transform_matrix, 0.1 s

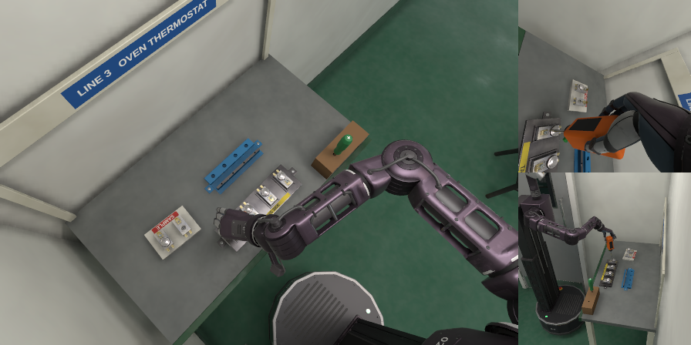R 543 49 1056, 23 -28 -93, 72 69 -2, 36, tips 17 13 107, 20 62 106, 2 60 105, -11 59 102, -23 79 90. Base. Camera 450 136 1824, 18 -27 -95, -72 -69 6
matrix: -0.650 0.723 0.234 0.543 0.669 0.690 -0.276 0.049 -0.361 -0.023 -0.932 1.056; gripper: 0.036; thumb: 0.017 0.013 0.107; index: 0.020 0.062 0.106; middle: 0.002 0.060 0.105; ring: -0.011 0.059 0.102; little: -0.023 0.079 0.090
base: 0.000 0.000 0.000

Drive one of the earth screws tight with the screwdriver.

matrix: -0.661 0.722 0.204 0.543 0.662 0.689 -0.293 0.049 -0.353 -0.059 -0.934 1.055; gripper: 0.021; thumb: 0.014 0.048 0.099; index: 0.019 0.047 0.102; middle: 0.003 0.048 0.100; ring: -0.010 0.047 0.098
